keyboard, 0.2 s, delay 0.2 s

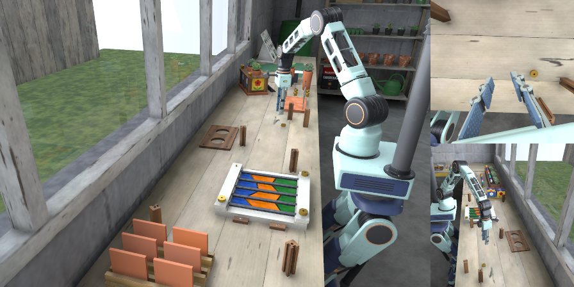R 332 567 1589, 0 100 -1, -4 1 100, 41. Base. Camera 708, 0 43 90, 100 -1 0

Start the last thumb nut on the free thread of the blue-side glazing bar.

> d17 f30 w36 q4
